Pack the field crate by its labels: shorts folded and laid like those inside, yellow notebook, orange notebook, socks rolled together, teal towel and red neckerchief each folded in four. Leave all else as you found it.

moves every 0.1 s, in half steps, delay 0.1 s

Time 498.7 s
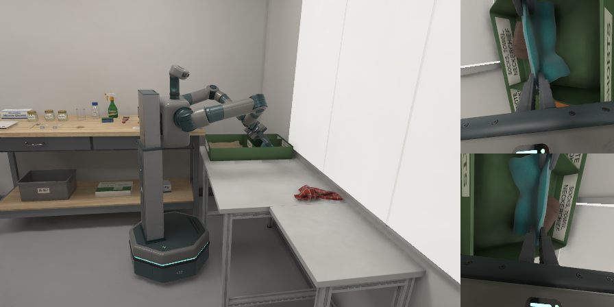C518 R585668815565571528570430514009e548575724 L579668849571571497430570487008e470583898

R458514490499500506500 L456514492499498506500e493494505
R456516488497500506500 L456514490499500506500e493496505
R458514488499500506500 L458514492499500506500
R471510492499500504500 L471510494
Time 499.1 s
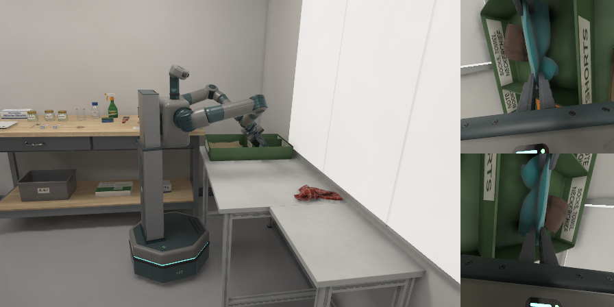C518 R578670814562573528573433514009e548576724 L572670848568573497427567486008e468583900

L483504496
hold
hold
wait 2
R498510498499500504500 L498510500501500506500
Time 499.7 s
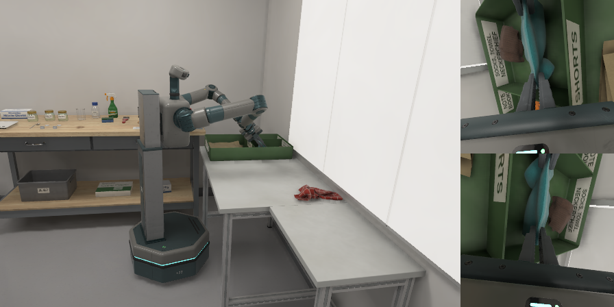C518 R575671813561574528574434514009e548576724 L569672847567574496426566486008e467583901

R500522498497500510500e501508508 L498522500499500510500
R500532498498500514500 L500532500498500514500
R502534498498500514500 L500534500498500514500
R502532500498500514500 L502532502498498514500
